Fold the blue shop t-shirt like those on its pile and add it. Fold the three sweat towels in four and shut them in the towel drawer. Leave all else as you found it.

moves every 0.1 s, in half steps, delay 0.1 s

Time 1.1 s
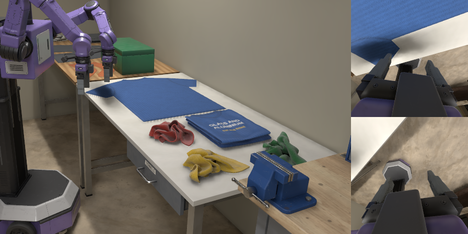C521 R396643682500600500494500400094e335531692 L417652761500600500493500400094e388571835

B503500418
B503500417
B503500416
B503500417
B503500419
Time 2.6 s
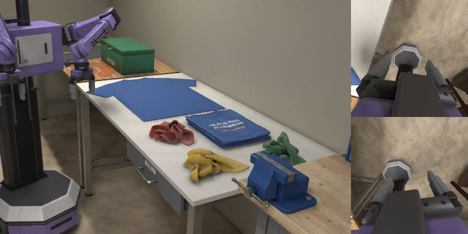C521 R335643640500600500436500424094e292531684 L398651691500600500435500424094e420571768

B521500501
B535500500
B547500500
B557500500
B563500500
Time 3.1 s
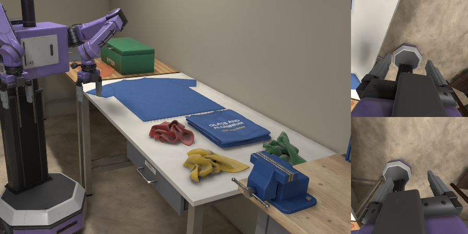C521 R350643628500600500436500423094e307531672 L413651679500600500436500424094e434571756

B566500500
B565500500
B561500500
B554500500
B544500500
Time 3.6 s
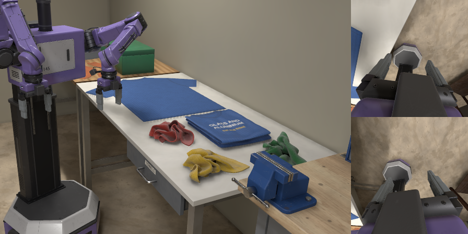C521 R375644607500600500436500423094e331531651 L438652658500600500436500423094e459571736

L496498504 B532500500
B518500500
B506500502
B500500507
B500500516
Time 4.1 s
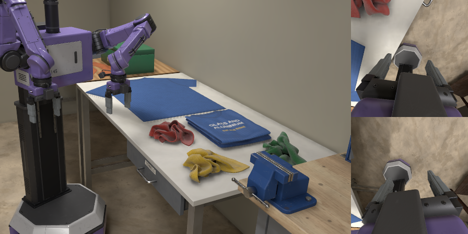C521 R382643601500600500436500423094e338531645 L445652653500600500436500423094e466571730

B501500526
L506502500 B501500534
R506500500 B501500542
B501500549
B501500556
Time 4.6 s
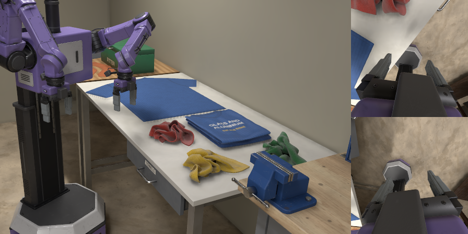C521 R398643606500600500447500415094e348531644 L453652665500600500446500416094e464571745

B502500562
B502500569
L502500502 B502500574
R502500502 B502500578
B503500581
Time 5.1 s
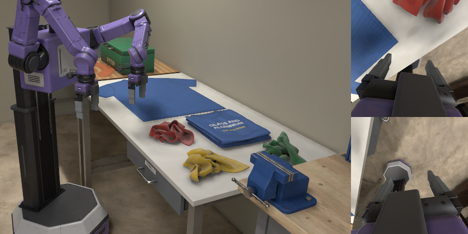C521 R425643620500600500469500405094e368531645 L464652692500600500469500405094e455571772

B502500584
B502500586
B502500587
B503500587
B503500587
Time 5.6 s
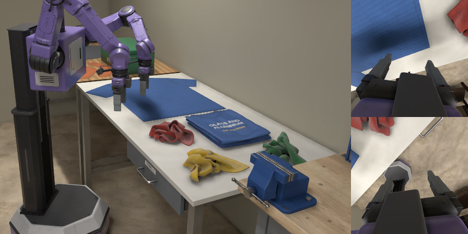C521 R453643647500600500500500400094e392531653 L468651727500600500499500400094e435571800

B503500585
B502500582
B502500577
B502500573
B502500568
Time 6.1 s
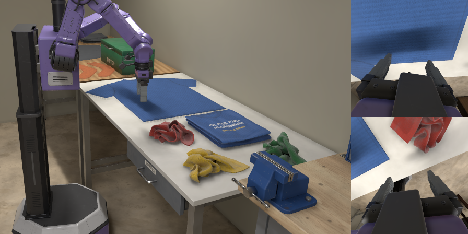C521 R471643679500600500528500404094e410531667 L462651760500600500528500404094e410571820

B502500562
B502500555
R500500498 L500500498 B501500548
B501500540
B501500532
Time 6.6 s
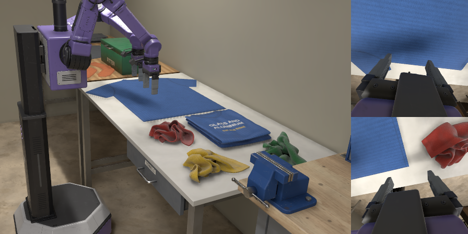C521 R477643702500600500546500411094e420531678 L453652780500600500546500411094e390571829

B501500524
R500500498 L502500498 B500500515
R500500496 L502500498
hold
hold
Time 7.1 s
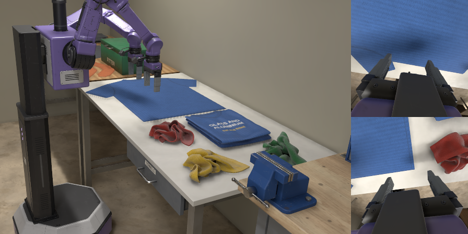C521 R478643707500600500550500414094e422531681 L450652784500600500550500413094e385571830

hold
hold
hold
hold
hold
R500496500 L500496500
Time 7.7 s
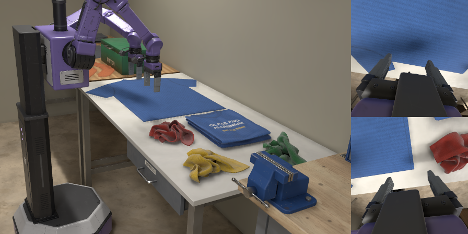C521 R478643707500600500550500414094e422531681 L450652784500600500550500413094e385571830

R500484500e500484500 L500484500e500484500
R500466500e500466500 L500466500e500466500
R500446500e498450498 L500446500e500448500
R498434500e494444496 L500434500e498440500
R498436500e494444496 L500434500e498442500
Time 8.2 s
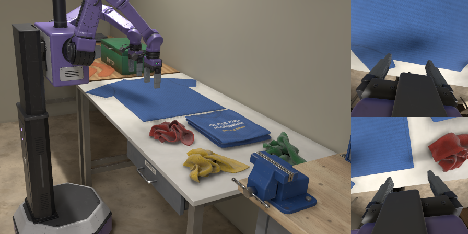C521 R478636707500600500550500414094e421524681 L451644784500600500550500413094e385564830

R500442500e496446498 L500442500e498444500
R500448500e500448500 L498448500e500448500
R502450500e502448502 L500452500e502450500
R500460500e508450506 L500460500e504452500
R500476500e508464506
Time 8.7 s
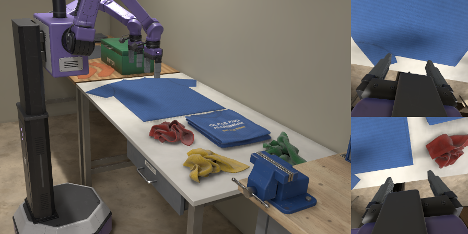C521 R478624707500600500550500414094e421513681 L451633784500600500550500413094e385553830

hold
hold
hold
hold
hold
hold
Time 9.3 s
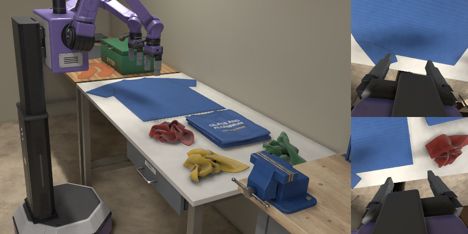C521 R478623707500600500550500414094e422511681 L451632784500600500550500413094e385551830

L504506504502498498500
L513520513504494494500
L521538525505490488500
L532556537507486482500
L538572544509484478500
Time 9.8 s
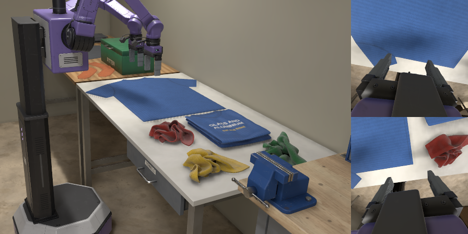C521 R478623707500600500550500414094e422511681 L453635786504600502553500415094e386553831

L542588550509482472500
L545602552508482468500
L543612552504484462500e509546512
L538610544502494458500e507544512
L535588528502508454500e501534512
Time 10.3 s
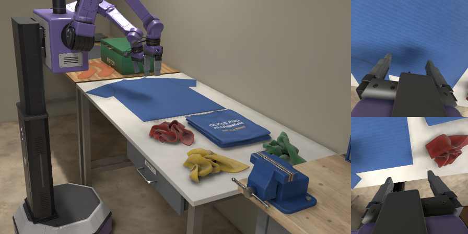C521 R478623707500600500550500414094e422511681 L462655797524597509562492422094e388562833

L532554504502526452500e493522514
L529516483501542448500e485504515
L524480461499556448500e479490515
L511452443496566450500e469468516
L490440426494574458500e467460514
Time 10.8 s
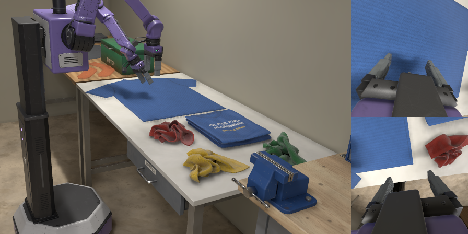C521 R478623707500600500550500414094e422511681 L468662796557582500536474410094e385563836

L460442416494582468500e463456512
L426456411495586480500e459456512
L392472417500588494500e456456510
L363490433504588506500e456458508
L344506453513586515500e456460508
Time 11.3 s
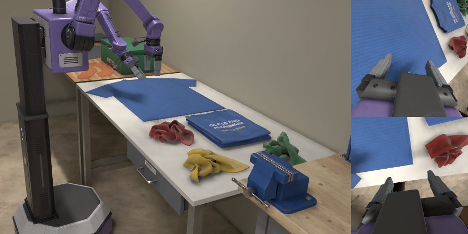C521 R478623707500600500550500414094e422511681 L456652779559571461476469408094e377553838

L333520480521580521500e456462506
L330528506529574527500e456464504
L337532532537568526500e458468504
L350532553543560526500e460470502
L367528568547552522500e462474502
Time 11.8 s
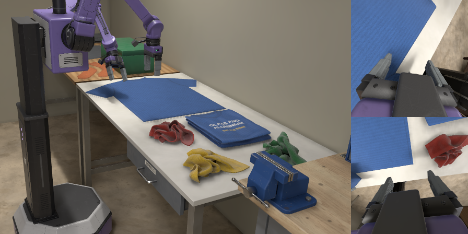C521 R478623707500600500550500414094e422511681 L422657777522585452434476428094e367546839

L388524580549544520500e464476500
L410516582549538514500e468480500
L430512581549532510500e472484499
L450506577544526504500e476486499
L463502568538520502500e482488499
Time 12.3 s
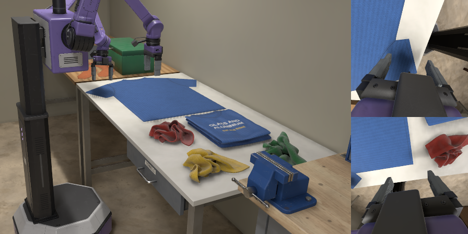C521 R478623707500600500550500414094e422511681 L401661793501598480417489445094e360542840

L475498555530516501500e486488499
L484496541524512499500e490492498
L491498528516508499500e494494498
L497498516510504500500e498496498
hold
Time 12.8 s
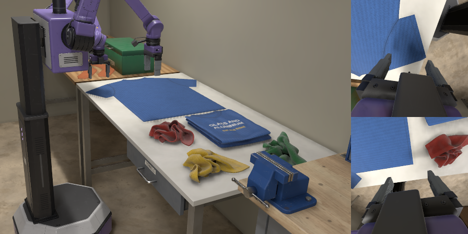C521 R478623707500600500550500414094e422511681 L396661803500600499412499452094e357541840

hold
hold
R498500500500492500500
R498502498500484500494 L498500498500500500494
R496504498500474500500
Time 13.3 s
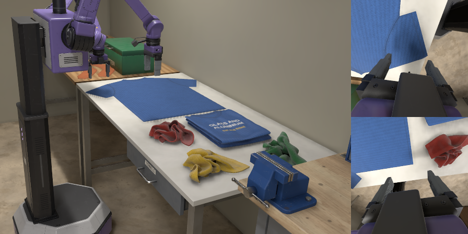C521 R478623707500600500552500415092e422511681 L396661804500600500412500452094e358540839

R496508498500466500496 L496502498500500500496
R496512498500462500500 L496502498
R496516498500460500497 L494502498500500500496
R496520498500460500500 L494502498
R496524498500460500496 L494504498500500500496
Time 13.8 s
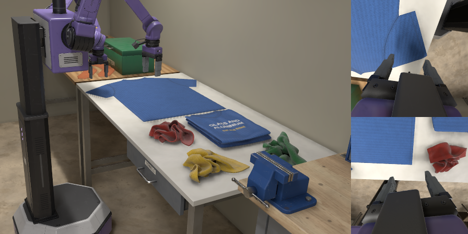C521 R477625707500600500571500430081e425512677 L396661803500600500412500452081e358540839

R496528498500460500500 L496504496
R496532498500460500496 L494506496500500500496
R496536500500460500500 L494506496
R496538500500460500496 L494508498500500500496
R496542500500460500500 L494508498
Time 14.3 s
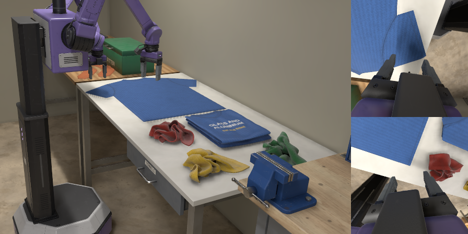C521 R476632707500600500589500454069e431514675 L394662803500600500412500452069e358541840

R496544498500460500496 L496510498500502500497
R496548498500460500500 L496510498
R496550498502460500497 L496510498500500500496
R496552498502460500500 L494512498
R496554498500460500496 L492512496500500500496
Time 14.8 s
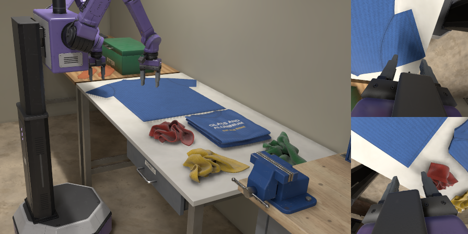C521 R475642706500600500598500481062e439518675 L393664802500600500412500453062e360542840

R496556498500460498500 L492514496
R498558498500460498496 L494514496500500500496
R498560498500460500500 L494516496
R498562498500460500496 L492516494500500500497
R498564498500460500500 L492516494
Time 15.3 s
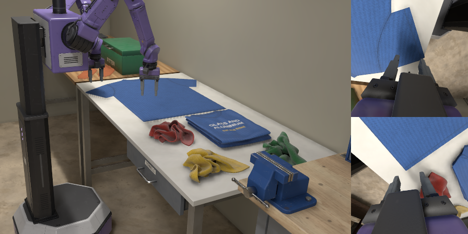C521 R475654706500600500599500510050e449525678 L392667802500600500412500453051e362544840

R496564498500460500496 L490518494500500500496
R496564498500460500500 L490518496
R496566498500462500500 L490522496500500500497
R498572498500468498500 L492532496
R498576498500474498496 L492544494
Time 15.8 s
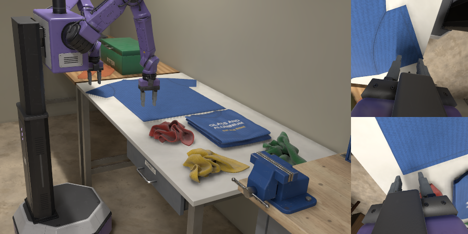C521 R474667706500600500593500538046e457534685 L390671801500600500412500453044e365548842

R500570498500482500500 L494550494e519554519
R498558500 L494546496e513552517
R498536500502496500500 L496532498e505538514
R498516500 Le504514506
L498504498500500498500
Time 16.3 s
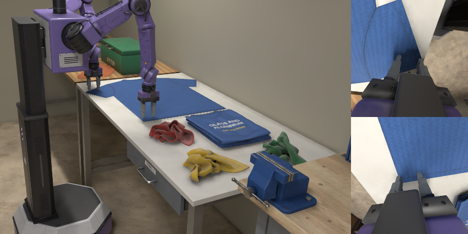C521 R474680706500600500588500547042e462543691 L389680800500600500412500453044e368557844

hold
hold
hold
R500500500
R500502500 L500502500
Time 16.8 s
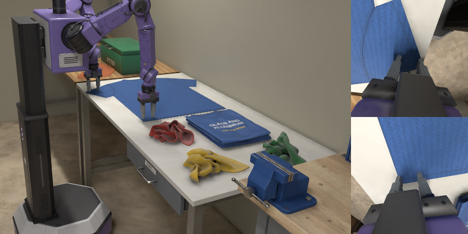C521 R474680706500600501588500547042e462543691 L389680800500600500412500453044e368557845

R500504500 L500504500
R500506500 L500506500
R500506500 L500506500
R500506500 L500506500
R500506500 L500506500
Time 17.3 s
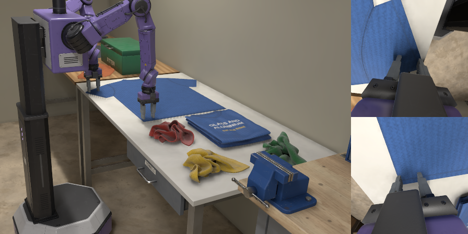C521 R474681706500600500588500547042e462544692 L389681800500600500412500453044e368558845

L500506500
R500504500
R500504500 L500504500
R500506500 L500504500
R500506498 L500506500
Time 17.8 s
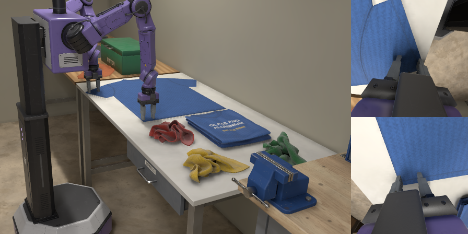C521 R474682706500600501588500547042e462545692 L389682800500600500412500453044e369559845

L500506500500500500497
L500504500500500500508
R500502500
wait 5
R500502500
R500504500
L500504500
hold
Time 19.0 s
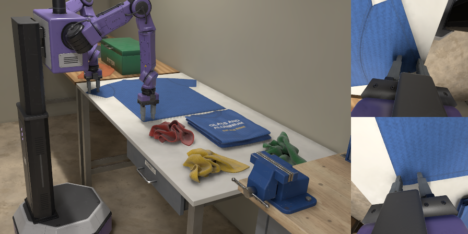C521 R474682706500600501588499547042e463545693 L389682800501600500412500453042e369559845

hold
R500504500
hold
R500504500500500500496 L500504500500500500496
R502504502 L502504502
R504504502500500500490 L504504504500500500496
hold
R506504504500500502497 L506504504500500500495
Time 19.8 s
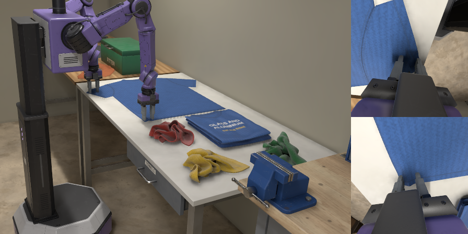C521 R474682706501600501588499547032e463545693 L389682800500600500412500453034e369559845

L506504504
R508504504500500500496 L508504506500500500496
R506506504500500500500
R506504504500500500496 L506504506500500500495
R506504504 L506504504
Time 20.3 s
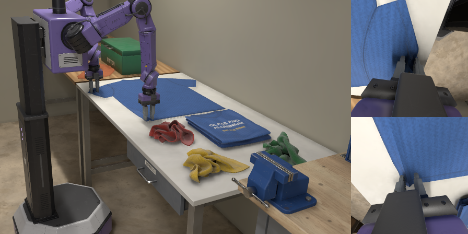C521 R475682706501600500588499547021e463546692 L390682800500600500412500453021e369559844

R506506504500500500495 L506504504500498500496
R508506504 L508504504
R506504504500500500496 L508504506500500500495
R508504506
R508504504500500502496 L506504506502500500497
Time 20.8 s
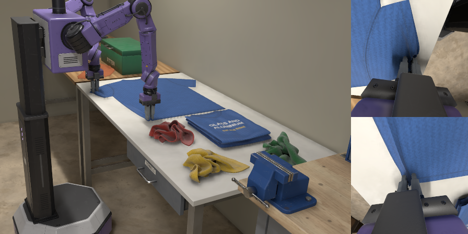C521 R476682707501600500588499547013e463546692 L391682801500600499412500453012e370559844

R508506504 L506504506
R506506504500500500497 L506504506502500500497
R506504504 L508504506500500500500
R506504504
R508506504 L508506506
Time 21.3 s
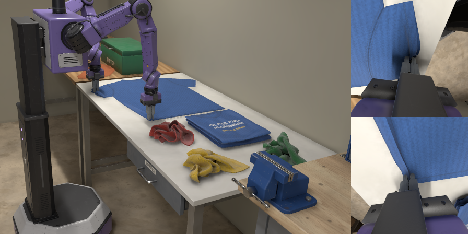C521 R477682707500600500588500547006e464546691 L392682801501600500412500453005e370558844

R506506504
L506504504
R504504502
hold
hold
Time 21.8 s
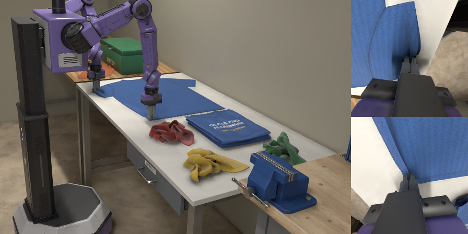C521 R478682708500600500588500548006e464546691 L393682802500600500412500453005e370558844

hold
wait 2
R502500502498500502500 L502490502
R504494502498500506500 L504472504
R506488504496500508490 L510452506
R506480504496500510500 L514436507502498502500
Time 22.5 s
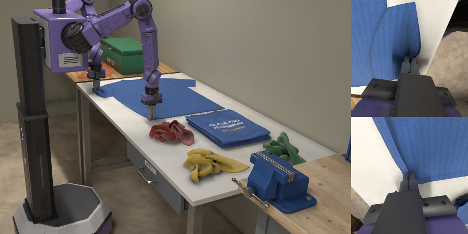C521 R478682708499600499588502548005e465547688 L393680802500600500412500453005e369554843

R506478504494500510500 L518430507e471434481
R506476504495500512500 L523428511
R510478506495500512500 L529432515
R510478506495500512500 L535434520
R512480507494500510500 L543440524
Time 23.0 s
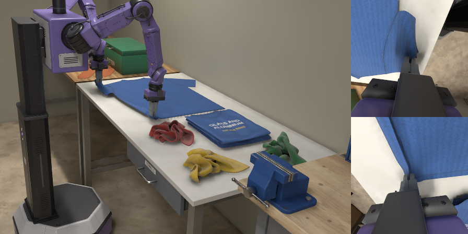C521 R480677709491599496587510547004e466546681 L398666805500600501412500452005e362542839

R512480507494500510500 L547444524
R514482509494500510500 L549448526
R516484509494500510500 L551452528e478496505
R518486509494500510500 L558456531
R518488509494500510500 L560462533
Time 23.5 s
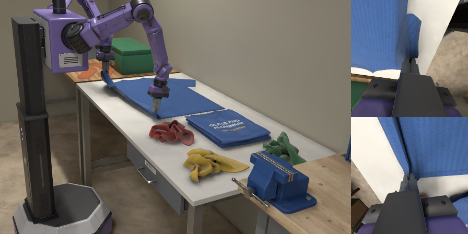C521 R483673710484598492586518547004e467548679 L408654810500600501412500452005e357539839

R518490509494500510500 L562468533
R518492509494500510500 L564474533
R518494509494500510500 L566480535
R519496511494500510500 L568484535
R521496511494500510500 L568490537
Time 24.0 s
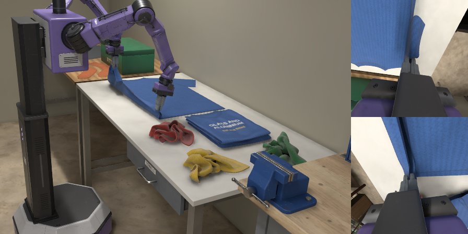C521 R487671712476596488585527546004e468552680 L421648817499600501412500452005e360540838

R521498511494500510500 L568492537e532524502
R523498511494500510500 L568496537
R521500511494500510500 L568498537
R521502511494500510500 L568504537
R521504511494500508500 L568510537
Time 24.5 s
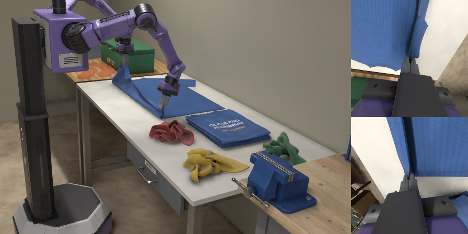C521 R491671715469594484583535544004e470557683 L435647825499600500412500452005e368545838

R521506511494500508500 L568518535
R520508509494500510500 L566522535
R519508511494500510500 L564526533
R518510509494500510500 L562530533
R518514509494500510500 L560536533
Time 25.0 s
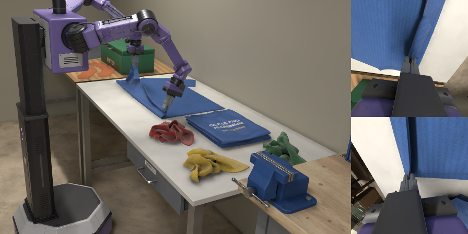C521 R495672717463591480580542543004e471564688 L449651832499600500412499452005e379553836

R516516509494500510500 L558540531
R516518509494500510500 L555546529
R514516509496500510500 L551552528e542566490
R514514507494500510500 L545556526
R512508505494500510500 L539560524
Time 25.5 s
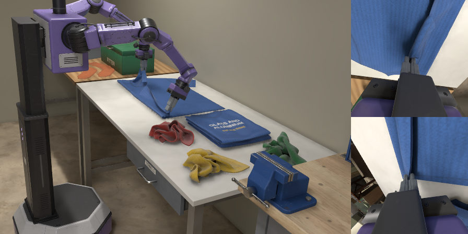C521 R499676719456587477576550541004e472575693 L460660838499600500412499452005e388566834

R510506506494500510500 L535564520
R508504506494500510500 L531566517
R506502504496500508500 L525558513
R504502502496498506500 L516546509
R502500500 L508528506
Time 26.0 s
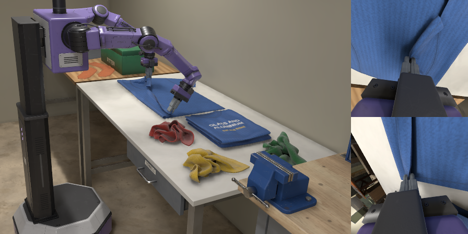C521 R501677720450583474573556539004e471583696 L467673842499600500412499452005e395579830

hold
hold
hold
hold
hold
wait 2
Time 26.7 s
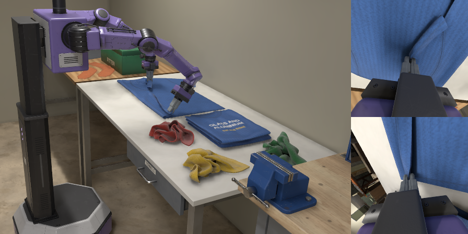C521 R501677720450582473572557539004e471584697 L468675843500600501412500452005e395580829

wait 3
R504494502500500502530 L500502500500500500530
R508488504500502500540 L500500500500500500540
R514478507502502498538 L504494502500500500531
R519474511502500494511 L508482504500500500510
R523468513506500490500 L508472504
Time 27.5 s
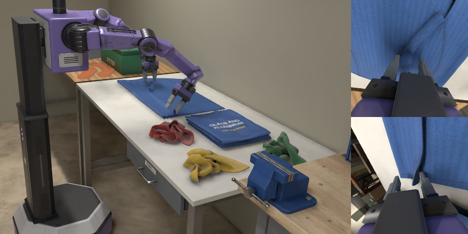C521 R503674721450583474573556539055e471583697 L468675843500600501412500452055e396580829

R523466513505500488500 L504466502
R521464511507500486500 L502464500
R518464509509500484500 L500464500
R516464507511500479500 L500462500
R514464505513500477500 L498462500
